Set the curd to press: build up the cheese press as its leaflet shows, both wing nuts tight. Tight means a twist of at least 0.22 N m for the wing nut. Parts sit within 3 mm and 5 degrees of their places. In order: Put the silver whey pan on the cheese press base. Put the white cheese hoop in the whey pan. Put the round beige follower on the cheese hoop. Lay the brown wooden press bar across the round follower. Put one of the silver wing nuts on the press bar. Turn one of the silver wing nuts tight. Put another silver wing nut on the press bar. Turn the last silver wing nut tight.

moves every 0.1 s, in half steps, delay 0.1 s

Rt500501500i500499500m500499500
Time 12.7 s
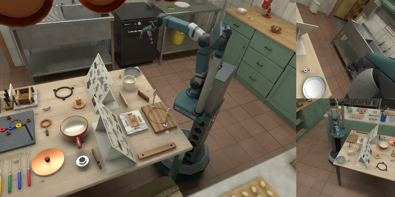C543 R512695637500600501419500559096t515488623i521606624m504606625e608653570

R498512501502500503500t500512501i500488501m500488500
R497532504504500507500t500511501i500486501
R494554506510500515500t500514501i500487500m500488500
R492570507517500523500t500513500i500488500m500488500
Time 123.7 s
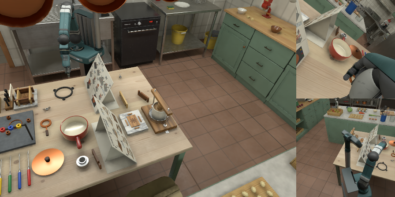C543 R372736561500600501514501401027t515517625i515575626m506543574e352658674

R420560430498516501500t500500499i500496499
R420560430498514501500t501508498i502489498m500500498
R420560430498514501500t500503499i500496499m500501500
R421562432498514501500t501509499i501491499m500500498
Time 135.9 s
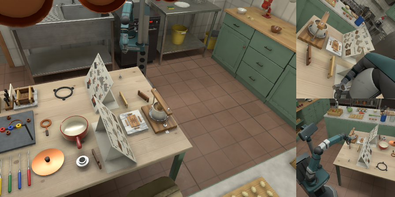C543 R472717627500600500499500400008t516531624i515562625m507545562e469666745

R500498500 B489501492
B495501496
B495501493
B490501486
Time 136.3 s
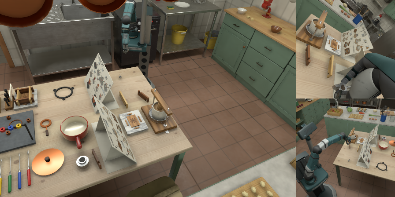C543 R473717627500600500496500400008t516531624i515562625m507545562e474666745

B482501477
R501500502 B475502471
B468502466
B461502461
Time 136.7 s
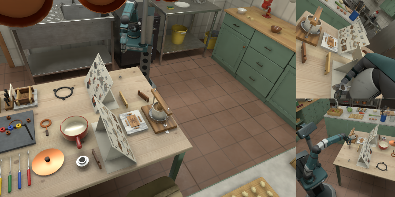C543 R468717628500600500489500401008t516531624i515562625m507545562e477666746

B455502455
B449503446
R498498501 B444503440
B440503434
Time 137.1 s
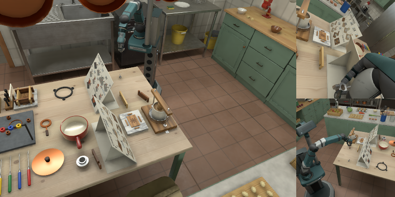C543 R463717631500600500475500403008t516531624i515562625m507545562e489666746

B436504429
R498500501t500509498 B433504423
B430505421
B428505417
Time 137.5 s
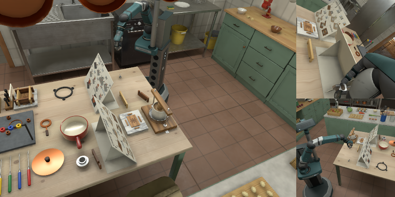C543 R456717637500600500455500410008t516531624i515562625m507545562e505666744

B426505415
B426505415
B426506414
B427506414
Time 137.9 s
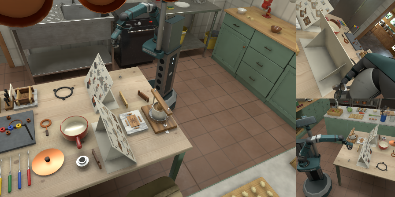C543 R449717645499600500435500424008t516531624i515562625m507545562e523666737

B428506416
B431505420
B434505423
B437505427
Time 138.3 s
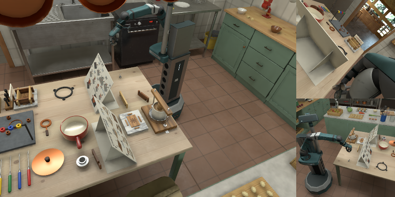C543 R445717655499600500418500442008t516531624i515562625m507545562e539666726

B441504432
B446503439
R500500500 B451503445
B457502451
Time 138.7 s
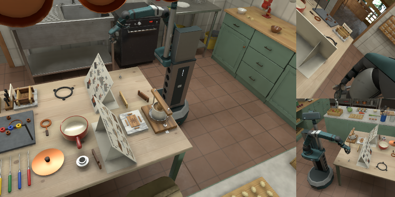C543 R443717664499600500408500460008t516531624i515562625m507545562e550666715

B463502459
R500500500 B470501467
B477501474
R500500500 B484501483
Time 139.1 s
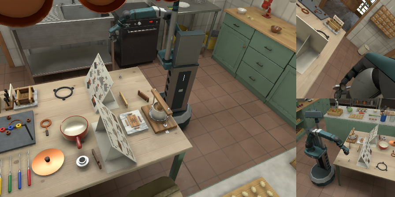C543 R443717670500600500404500472008t516531624i515562625m507545562e555666706

R500498500 B491501490
B495501499
B492501509
R500500500 B483500520
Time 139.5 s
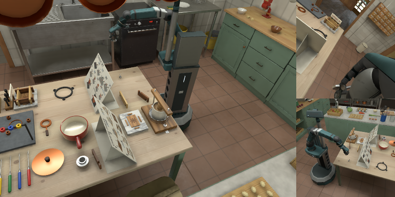C543 R443717670500600500403500475008t516531624i515562625m507545562e556666703

R502500495 B472500535
R502500492 B462499550
B454498563
R503498496 B447496573
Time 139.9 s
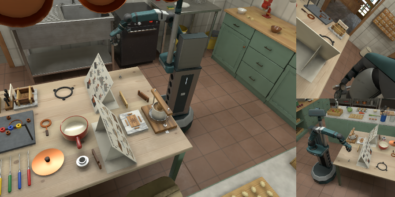C543 R448717649500600500405500468008t516531624i515562625m507545562e559666689

B440495580
B435494584
B433494586
B431493587
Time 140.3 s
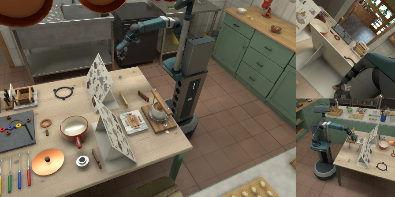C543 R470717595500600500414500449008t516531624i515562625m507545562e570666658

B432493585
B434494581
R501498502500500500500 B437494575
B443495568
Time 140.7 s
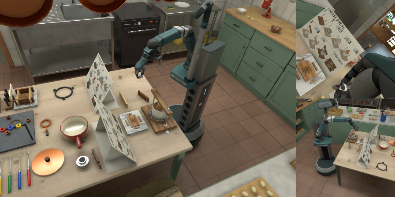C543 R509717540500600500428500430008t516531624i515562625m507545562e591666625

B450496559
B458497547
R498500505 B467497537
R499500503 B477498526
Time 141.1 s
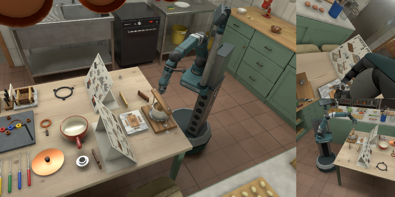C543 R546717505500600500442500418008t516531624i515562625m507545562e611666603

B487498513
R495498503
hold
hold
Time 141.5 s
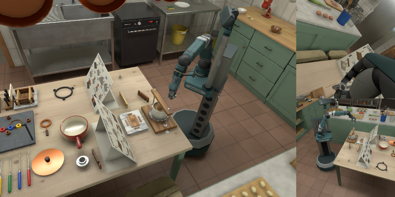C543 R558717497500600500446500416008t516531624i515562625m507545562e618666598

hold
R500516500 B500500500
R497534499
R496554497
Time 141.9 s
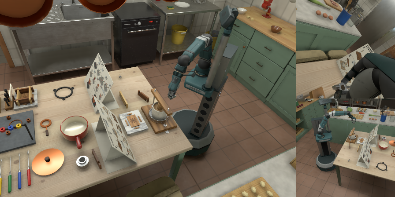C543 R557718497500600500446500416008t516531624i515562625m507545562e618666598

R498564497
R499566498
R499562498
R499548498
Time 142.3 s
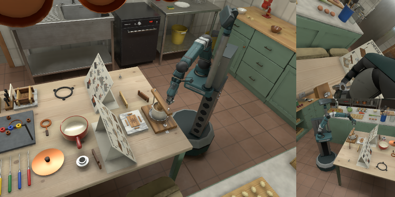C543 R557730497500600500446500416008t516531624i515562625m507545562e617667597

R499532498
R498514501
hold
hold
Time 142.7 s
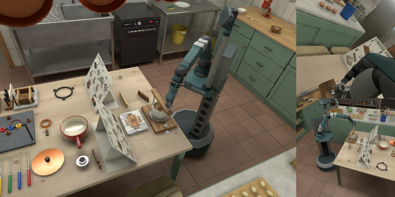C543 R556738497500600500446500416008t516531624i515562625m507545562e616668596

hold
R500502500
R502506499
R502510499
R500512500
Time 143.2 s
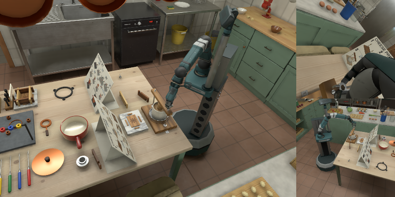C543 R556739496500600500446500416008t516531624i515562625m507545562e616668596

R500512500
R500512500
R500512500
R500514500
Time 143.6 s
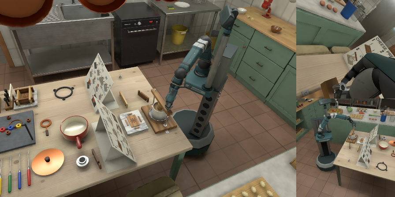C543 R556741496500600500446500416008t516531624i515562625m507545562e616669595

R500512500
R500510500
hold
hold
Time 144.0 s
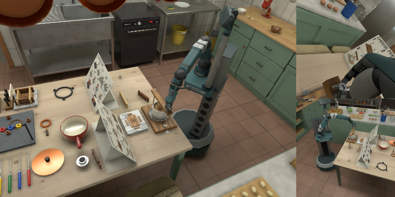C543 R556743496500600500446500416008t516531624i515562625m507545562e616669595

R500500500
hold
hold
hold
R500500500
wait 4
Rt500505499i501496499
Rt500501500i500499500
R500500504t500498500i500502500
R500498509t500496500i500504500
R502494512t500489500i500510500m500500502
R502492512t500485500i500517500m500499507
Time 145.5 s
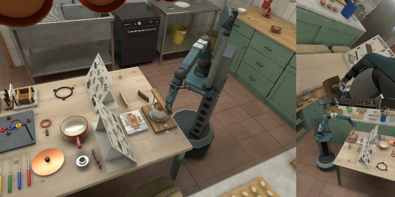C543 R556743497500600500446500416012t515529624i515565625m507545562e616669595

R500490509i500517499m500499509
R499488507500500500500t500494500i500507500m500499507
R499490507i500499500m500500505
R499496507500502500500
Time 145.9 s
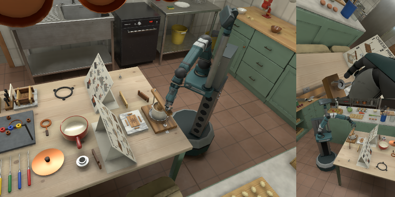C543 R557741499499600500446500416034t515515624i515583625m507543571e617667597

R499500507
R498500505m500500501
R495500512500502500500
R491500525500504500500
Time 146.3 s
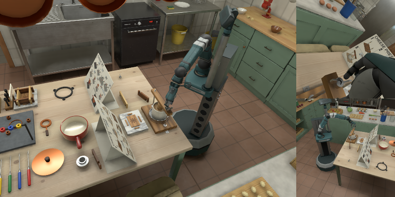C543 R557741500500600500445500417032t515514625i515580625m507544574e617667598

R495500537500504500500
R506500544
R521500538
R535500526500498500500i500497500
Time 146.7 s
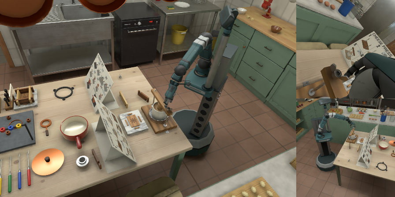C543 R556741506499600500443499418033t515514625i515582625m506543574e619664602

R543500508500494500500i500496500
R544500489502492499500
R537500472502492499500i500496500
R523500460500492500500i501497500
